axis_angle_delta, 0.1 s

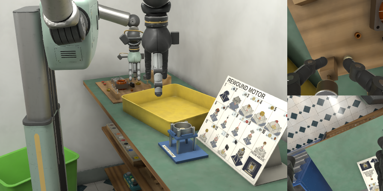R 362 -559 1227, 0 0 -100, 0 100 0, 126, tips 0 -75 145, 23 74 147, 0 74 147, -23 74 147. L 274 576 918, 0 -1 -100, 1 100 -1, 24, tips 0 22 145, 23 -103 129, 0 -20 147, -23 -102 129. Base. Camera 329 -1548 1528, 0 95 -32, 100 0 -3

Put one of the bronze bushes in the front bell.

right position: 0.0 0.0 0.0
left position: -1.9 4.2 -2.0; rotation: 0.45 -0.17 -0.88 0.8; gripper: 2.4; thumb: 0.0 0.0 0.0; index: 0.0 0.1 0.0; middle: 0.0 0.0 0.0; ring: 0.0 0.0 0.0
